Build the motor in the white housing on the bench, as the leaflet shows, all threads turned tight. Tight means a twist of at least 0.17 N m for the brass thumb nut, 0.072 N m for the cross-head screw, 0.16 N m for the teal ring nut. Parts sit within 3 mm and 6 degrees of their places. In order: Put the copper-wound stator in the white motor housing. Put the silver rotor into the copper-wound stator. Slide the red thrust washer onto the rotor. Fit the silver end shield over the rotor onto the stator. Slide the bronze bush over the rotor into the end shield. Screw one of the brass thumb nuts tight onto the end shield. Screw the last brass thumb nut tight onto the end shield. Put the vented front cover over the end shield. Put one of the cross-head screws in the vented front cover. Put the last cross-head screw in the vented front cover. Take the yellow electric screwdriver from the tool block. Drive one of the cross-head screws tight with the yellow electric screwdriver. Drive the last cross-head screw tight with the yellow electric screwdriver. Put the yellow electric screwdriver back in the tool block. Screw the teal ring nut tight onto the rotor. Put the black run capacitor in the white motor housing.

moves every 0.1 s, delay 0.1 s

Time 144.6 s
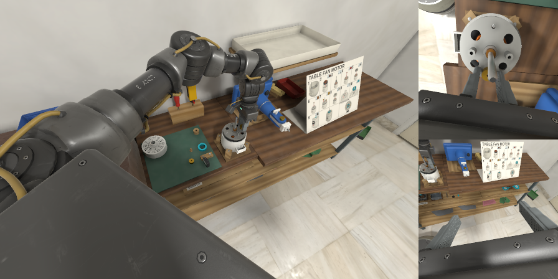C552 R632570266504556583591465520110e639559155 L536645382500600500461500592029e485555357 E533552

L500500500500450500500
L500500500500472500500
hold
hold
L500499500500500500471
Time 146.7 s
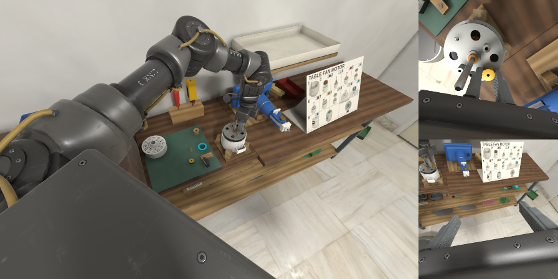C552 R632570266504556583591465520110e639559155 L536645382500600500557500582022e487547356 E533552

L500500500500560500500e500501500
L500500500500560500500e500500500
L500500500500559500500e501498499
L500500500500559500500e501499499
L500500500500560500500e500502500
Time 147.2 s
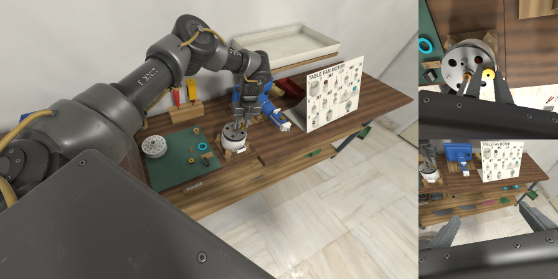C552 R632569266504556583591465520110e639558155 L536645382500600500600500497022e487547356 E533552

L500500500500560500500
L500500500500560500500e501499500
L500500500500560500500e500499501
L500500500500560500500e499503501
L500500500500560500500e501501499
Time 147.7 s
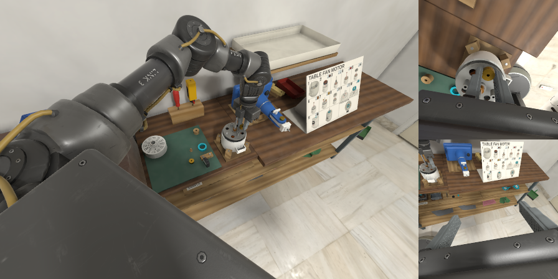C552 R632570266504556583591465520110e639559155 L536645382500600500551500414022e487547356 E533552

L500500500500559500500e501499500
L500500500500559500500e501498500
L500500500500559500500e500501500
L500500500500560500500e500501500
L500500500500560500500
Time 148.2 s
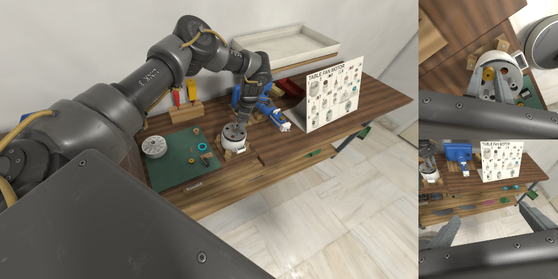C552 R632570266504556583591465520110e639559155 L536645382500600500456500410022e487547356 E533552

L500500500500560500500e502494499
L500500500500560500500
L500500500500548500500
L500500500500526500500
L500500500500508500500
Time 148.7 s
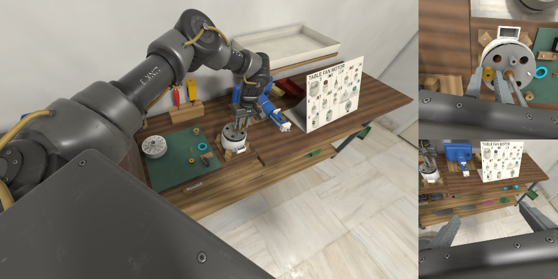C552 R632570266504556583591465520110e639559155 L536645382500600500402500480022e489544355 E533552

hold
hold
L500500500500500500510
L500500500500500500507
hold
hold
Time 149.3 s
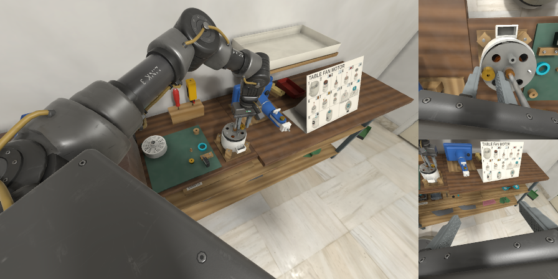C552 R632570266504556583591465520110e639559155 L536645382500600500401500483032e489544355 E533552

L499500500500496500500
L499500500500477500500
L499500500500455500500
L500500500500441500500
L500499501500438500500
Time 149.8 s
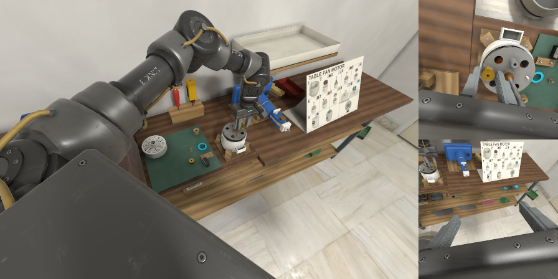C552 R632570266504556583591465520110e639559155 L536645382500600500410500456029e488545356 E533552

L500500500500438500500
L500500500500438500500
L500500500500437500500
L500499500500438500500
L500500500500438500500e497509500
